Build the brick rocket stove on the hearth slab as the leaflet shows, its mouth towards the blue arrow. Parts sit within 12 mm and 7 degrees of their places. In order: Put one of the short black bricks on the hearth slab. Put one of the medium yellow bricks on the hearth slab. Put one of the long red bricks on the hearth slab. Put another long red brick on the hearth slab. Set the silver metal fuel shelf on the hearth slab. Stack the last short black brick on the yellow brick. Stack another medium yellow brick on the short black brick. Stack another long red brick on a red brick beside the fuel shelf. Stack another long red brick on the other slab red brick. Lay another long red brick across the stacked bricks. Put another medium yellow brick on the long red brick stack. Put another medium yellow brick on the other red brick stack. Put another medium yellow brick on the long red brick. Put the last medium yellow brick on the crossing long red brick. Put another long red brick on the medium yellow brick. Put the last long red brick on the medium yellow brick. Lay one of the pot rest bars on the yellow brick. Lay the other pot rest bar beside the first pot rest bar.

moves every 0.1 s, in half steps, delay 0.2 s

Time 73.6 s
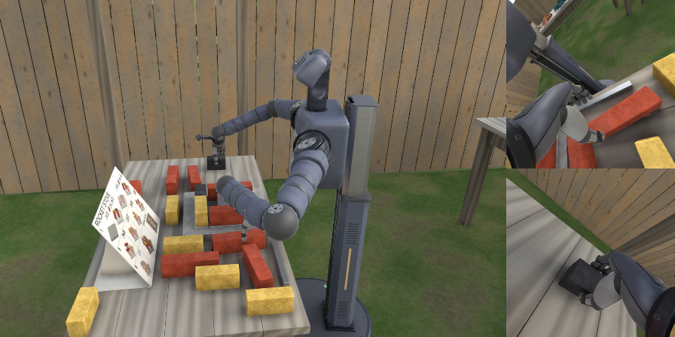C525 R451727754500600499488501599044t516517624i521576625m504576625r487576622l472575609e529648738 L503705541497600499404497473072t515497625i521410625m504410625r487410621l472407608e519644473

L499518488
Rt499531491r501494499l501498500 L500506497
hold
hold
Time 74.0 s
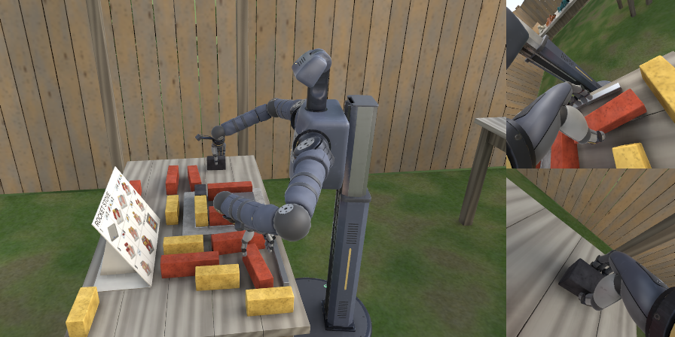C525 R451727754500600499488501599044t516517624i521576625m504576625r487576622l472575609e529648738 L503711534500600500405500470072t515497625i521410625m504410625r487410621l472407608e524643470

R502480499
R500458497500498500500
R499432488501490502500
R499414468500480500500 L502500499
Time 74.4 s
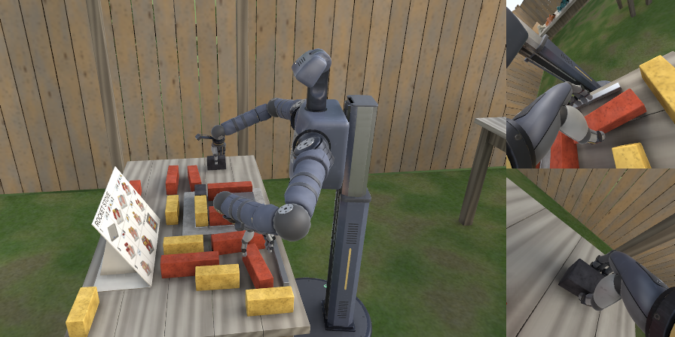C525 R451725754501600499487501599044t516517624i521576625m504576625r487576622l473575609e529648738 L503711534500600500405500470072t515497625i521410625m504410625r487410621l472407608e524643470

R500416441500472500500
R498426418500468500500
R497440404500468500500
R495448397500468500500
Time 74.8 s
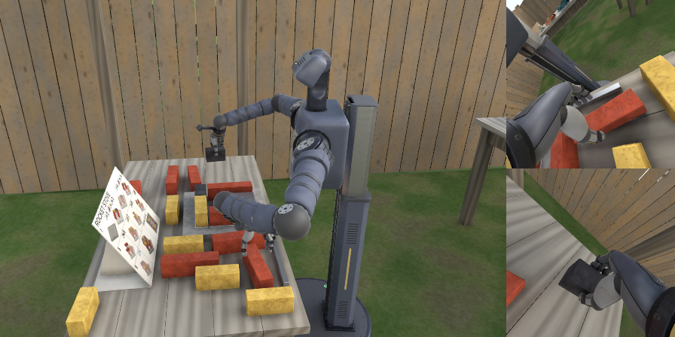C525 R451710745500600499472501596044t516517624i521576625m504576625r487576622l473575609e534643740 L503711534500600500405500470072t515497625i521410625m504410625r487410621l472407608e524643471

R497458394500468500500
R496464392500468500500t498532491
R496468392498468501500e473496493
R497470389497466500500
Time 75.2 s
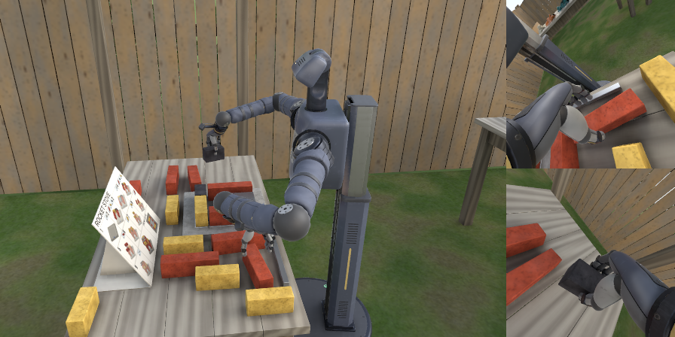C525 R450700723500600500450500586044t516517624i521576625m504576625r487575622l473575609e534642741 L503711534500600500405500470072t515497625i521410625m504410625r487410621l472407608e524643471

R497472389499466498500
R496476387500468500500
R497478389500468500500
R498480388500468500500
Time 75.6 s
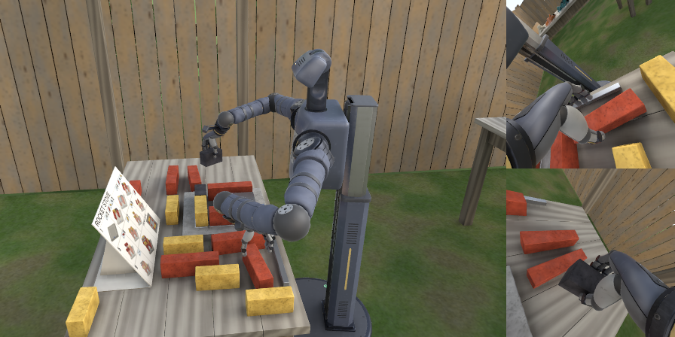C525 R449695700501600500430500572044t515517624i521576625m504576625r487576622l473575609e527642738 L503711534500600500405500470072t515497625i521410625m504410625r487410621l472407608e524643471

R498480388500468500500e439506470
R496482387500468500500e436504465
R496484387500468500500e434504459
R498486388498468501500
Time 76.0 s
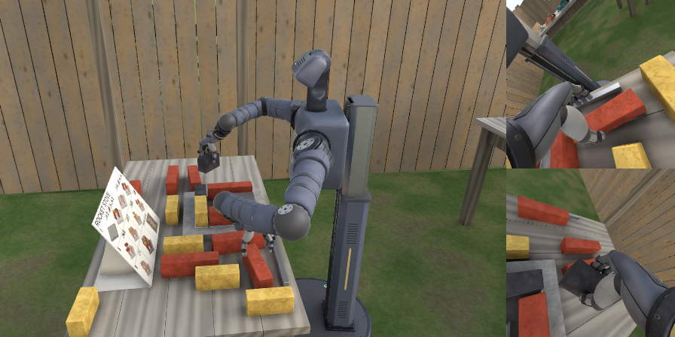C525 R449691676500600500415500553044t515517624i521576625m504576625r487576622l473575609e515645733 L503711534500600500405500470072t515497625i521410625m504410625r487410621l472407608e524643471

R498486388498468501500
R498488388500466500500
R497490389500466500500e439502438
R497492389499468498500e442500436
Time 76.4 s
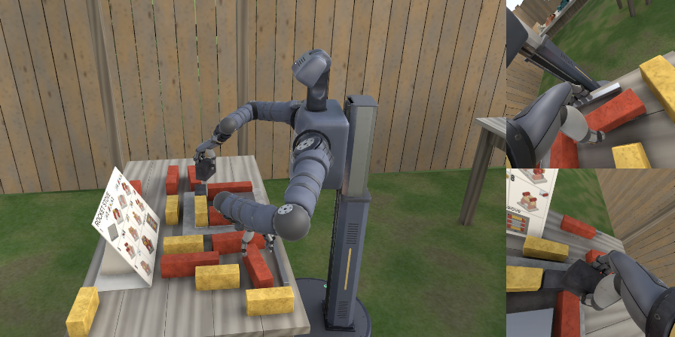C525 R448689652500600500405500531044t515517624i521576625m504576625r487576622l473575609e501647722 L503711534500600500405500470072t515497625i521410625m504410625r487410621l472407608e524643471

R497494386498468501500e444500429
R498498388498468501500
R498502398500470500500
R498506411500474500500
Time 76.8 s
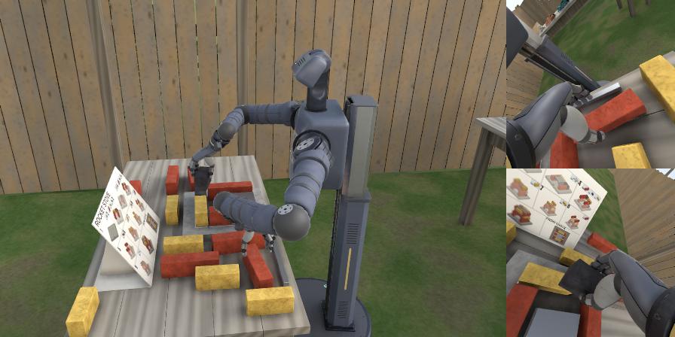C525 R448689628500600500400500507044t515517624i521576625m504576625r487576622l473575609e488648708 L503711534500600500405500470072t515497625i521410625m504410625r487410621l472407608e524643471

R499514437498480501500
R499518461498486501500
R501512484
hold
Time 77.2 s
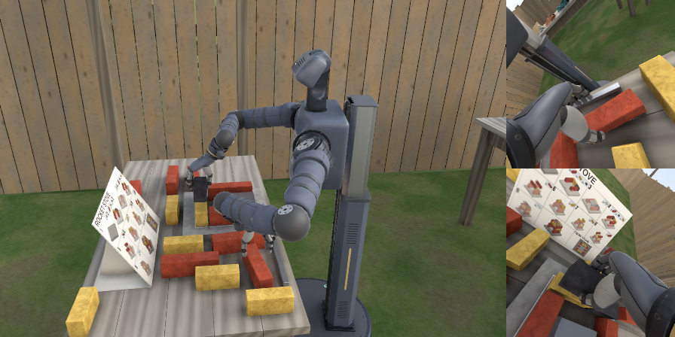C525 R447692611500600500401500490044t515517624i521576625m504576625r487576622l473575609e481650695 L503711534500600500405500470072t515497625i521410625m504410625r487410621l472407608e524643471

hold
hold
R502506499499496498500
R502520496499492498500e503504505
R502530499e504508502
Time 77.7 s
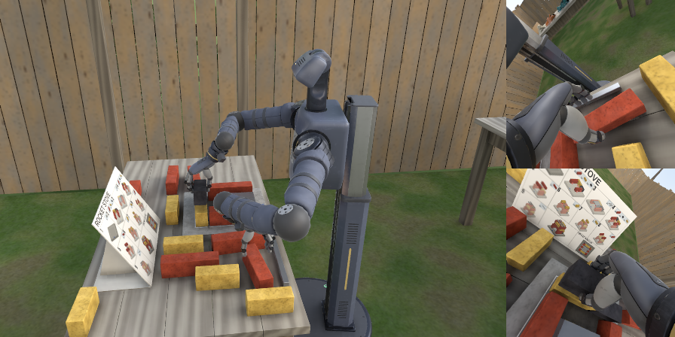C525 R447693609500600500401500488044t515517624i521576625m504576625r487576622l473575609e481651693 L503711534500600500405500470072t515497625i521410625m504410625r487410621l472407608e524643471

R500532500t497532491i500483497l500499500e504514499
R500526500e504514499
R503516500
R503504500500500500500
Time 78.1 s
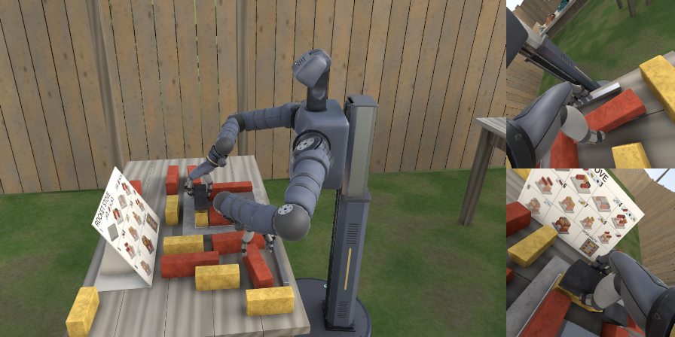C525 R447699609501600500401501485044t515517624i521576625m504576625r487576622l473575609e482654694 L503711534500600500405500470072t515497625i521410625m504410625r487410621l472407608e524643471

hold
hold
R502502499t499524494i500488497m500493498r500496499l500499500
R502500499t500508499i500496500m500498500r500498500
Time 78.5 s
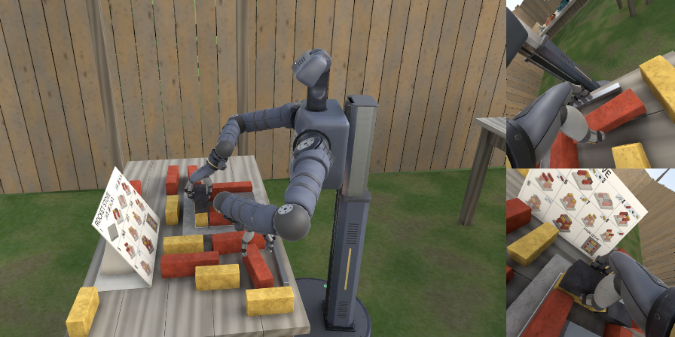C525 R447702609501600500401501485044t514517624i521576626m504576625r487576622l473576609e482655694 L503711534500600500405500470072t515497625i521410625m504410625r487410621l472407608e524643471

Rt500499500i500501500m500501500r500501500l500501500
R501496502t500498500i500502500m500502500r500502500l500502500
R501476502t500497500i500503500m500503500r500503500l500503500
R498450501t500497500i500504500m500504500r500504500l500505500
R492426506t500489500i500511500m500511500r500511500l500512500
R480416514t501489500i500511500m500511500r500512499e493454510
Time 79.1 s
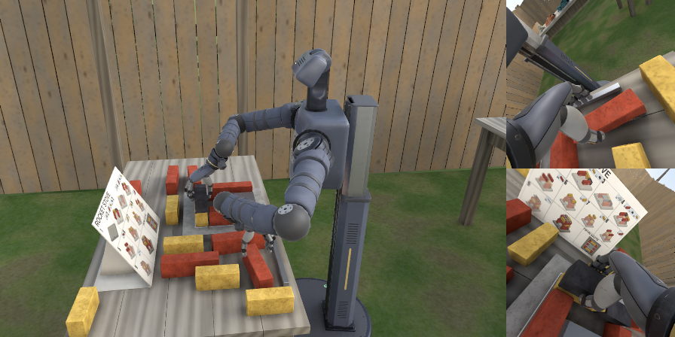C525 R448700609501600500401501485050t514514624i521578626m504579625r487578622l473578609e482654694 L503711534500600500405500470072t515497625i521410625m504410625r487410621l472407608e524643471

R459430529500502500500t501492500e498454518
R438454544r500503499l500503499
R424486552500502500500
R421514554
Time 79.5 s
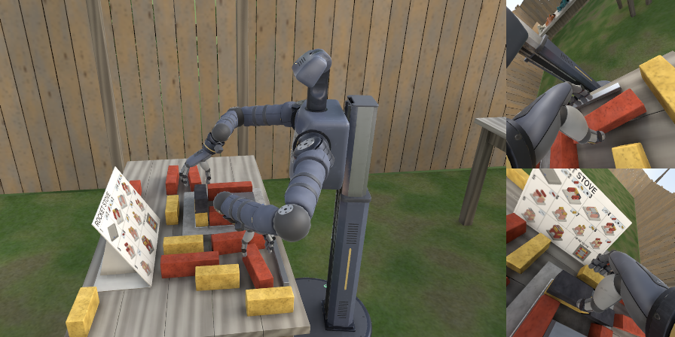C525 R443684612501600500401501485072t515503624i521590626m504590625r487590622l473589609e481645696 L503711534500600500405500470072t515497625i521410625m504410625r487410621l472407608e524643471

R424536552t500501500
R430552550501502502500
R440566543e509526506
R448576537500502503500e508526504
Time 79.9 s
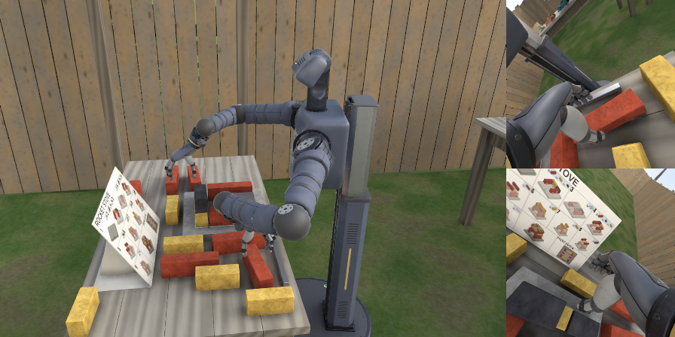C525 R427686623501600500401501486073t515503624i521590626m504591625r487591621l472592608e483645701 L503711534500600500405500470072t515497625i521410625m504410625r487410621l472407608e524643471

R463580527
R476578517
R489560508
R497544502500502500500
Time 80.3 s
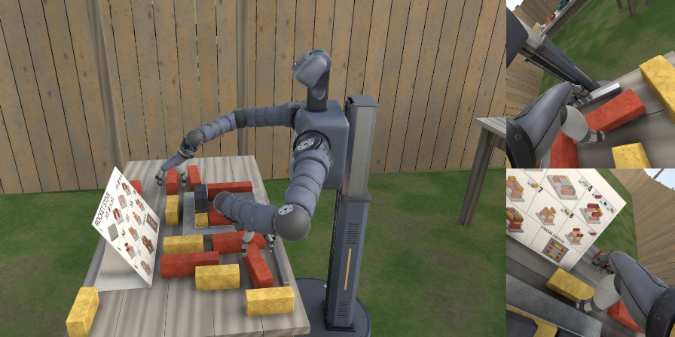C525 R415701631500600500401500487072t515503624i521590626m504591625r487591621l472592608e485651702 L503711534500600500405500470072t515497625i521410625m504410625r487410621l472407608e524643471

R500522500
hold
R500500500
hold
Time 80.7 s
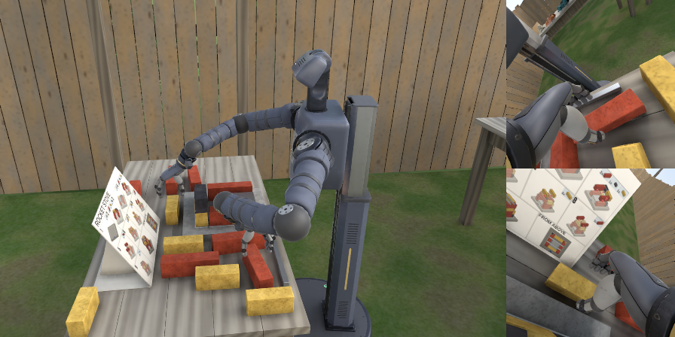C525 R414711632500600500401500488072t515503624i521590626m504591625r487591621l472592608e486656701 L503711534500600500405500470072t515497625i521410625m504410625r487410621l472407608e524643471

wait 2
R500518497501500502500t500505500i500496500m500495500r500494500l500495501
R500540497
R502558499t500505500m500495500r500494500l500494501
R498562501t500504500i500496500m500495500r500495500l500495500e506522491
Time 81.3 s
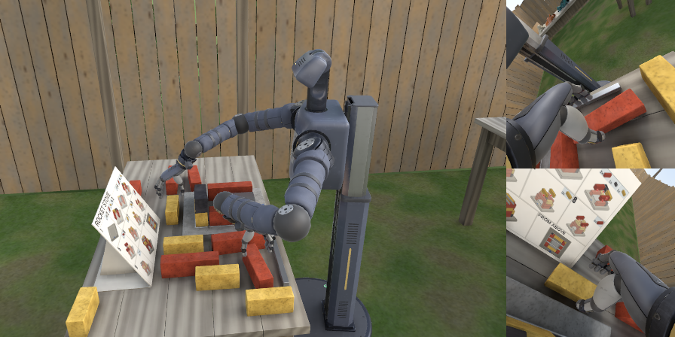C525 R413712632500600500401500488071t515504624i521590626m504590625r487590621l472591609e486657700 L503711534500600500405500470072t515497625i521410625m504410625r487410621l472407608e524643471

R500552500t500504500i500496500m500495500r500495500l500495500
R500534500t500504500i500496500m500495500r500495500l500496500
R502518499t500504500i500496500m500495500r500495500l500496500
Rt500504500i500495500m500495500r500495500l500496500
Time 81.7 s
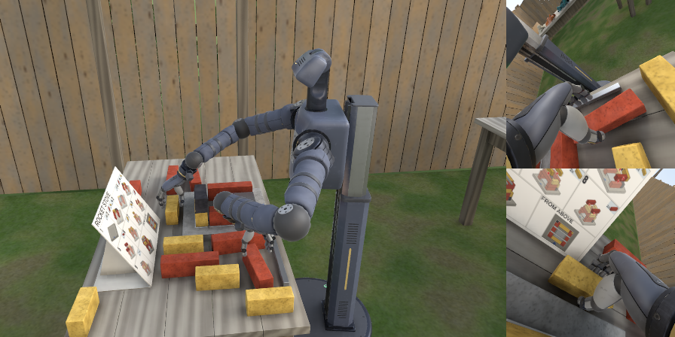C525 R413725632500600500401500488059t515510624i521584626m504583625r487582621l473583609e487662698 L503711534500600500405500470072t515497625i521410625m504410625r487410621l472407608e524643471

Rt500504500m500495500r500499500l500496500
Rt500504500i500495500m501500500r500501500l500496500
Rt500504500i500495500l500496500
Rt500501500i500499500m500499500l500501500
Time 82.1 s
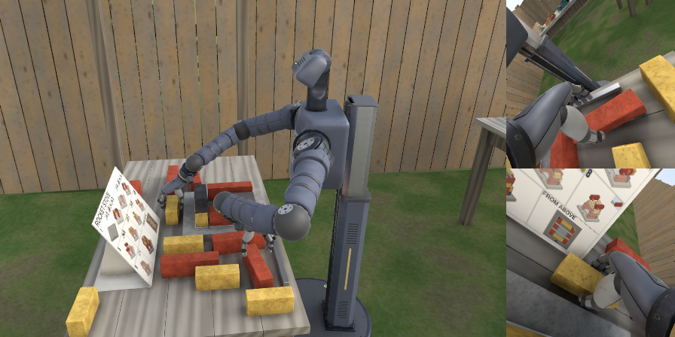C525 R413727632500600500401500488049t515515624i521579626m504578626r487578621l473578609e487663697 L503711534500600500405500470072t515497625i521410625m504410625r487410621l472407608e524643471

Rt501512499i500494499m500495499r501499500l500499500
Rt502523495i500487497m500492498r501497500
Rt503531491i499482496m500490497r500496500
Rt502530492l500498500
R501496502t502531491i499482496m500489497r500496500
R501482504
R503464510l500497500
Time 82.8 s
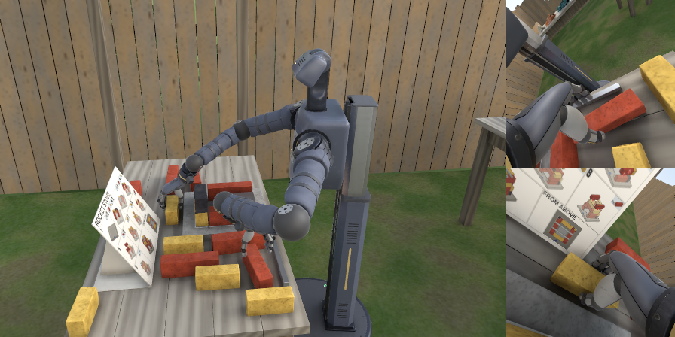C525 R413727632500600500401500487044t515518624i521577625m504578625r487578621l473578609e487663697 L503711534500600500405500470072t515497625i521410625m504410625r487410621l472407608e524643471

R504438519
R511416532
R519408540r500496499e515454551
R525410546e522454555
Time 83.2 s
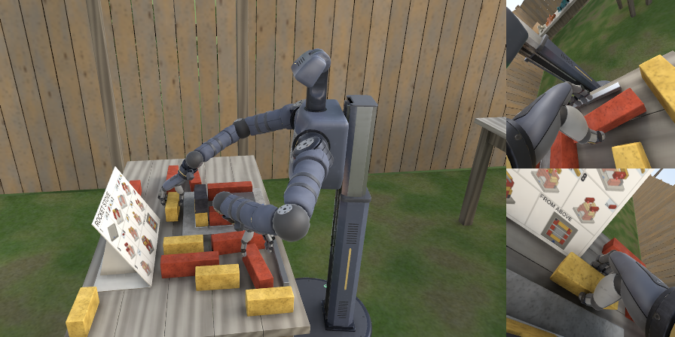C525 R414722634500600500401500488044t516518624i520577625m504577625r487577622l472576609e488661701 L503711534500600500405500470072t515497625i521410625m504410625r487410621l472407608e524643471

R534412544e526456553
R540410538t499531491m501490498l501498500e528458549
R547410528e526458543
R553410519e524458537
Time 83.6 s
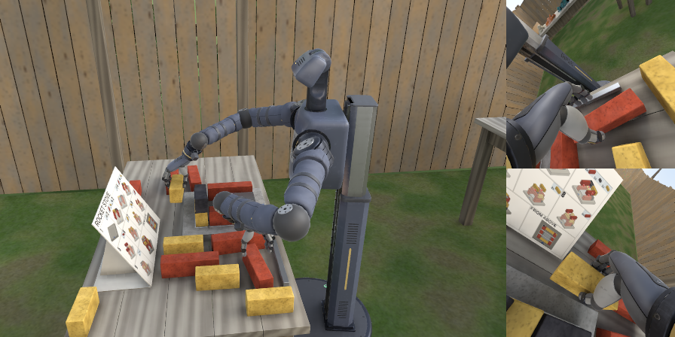C525 R419704643499600500401499488044t517518624i520577625m504577625r487576621l472576609e492652712 L503711534500600500405500470072t515497625i521410625m504410625r487410621l472407608e524643471

R559416507e521464529
R563420495e513468518
R564434479e503474508
R559452470e496478501
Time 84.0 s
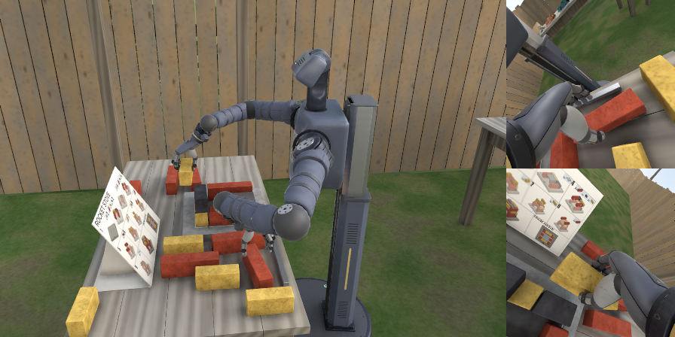C525 R430687648499600500401499488044t516518624i520577625m504577626r487576621l473576609e498644720 L503711534500600500405500470072t515497625i521410625m504410625r487410621l472407608e524643471

R545480470e493488497
R528502480e495500496
R512508489t498531491e497504500
R505500497499500498500
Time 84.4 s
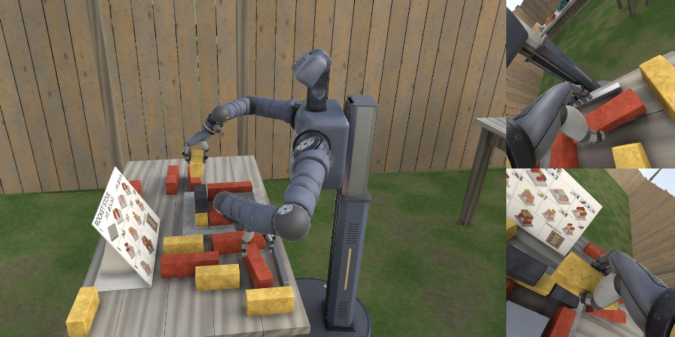C525 R442677643499600500401499488044t516518624i520577625m504577626r487576621l473575609e498640721 L503711534500600500405500470072t515497625i521410625m504410625r487410621l472407608e524643471

hold
hold
R500506497500494500500 L503520500t500497500i500504500m500504500r500505500l500508501
R502520496500490500500 L504540502502500499500t500496500i500505500m500505500l500509501
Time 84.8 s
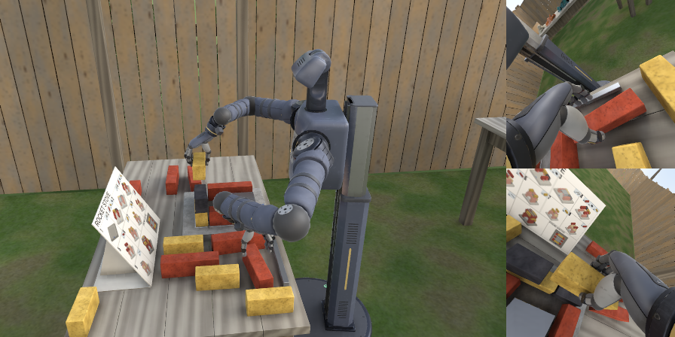C525 R444679642500600500401500488044t516518624i520577625m504577626r487577621l473576609e498641720 L503711534500600500405500470072t515497625i521410625m504410625r487410621l472407608e524643471

R502536496 L502556503i500505500m500505500r500505500l500508501
R502544499 L501562502t500496500i500505500m500505500r500505500l500506500
R502552499 L503552500t500496500i500505500m500505500r500505500l500506500
R502552499 L503532500i500505500m500505500r500505500l500506500
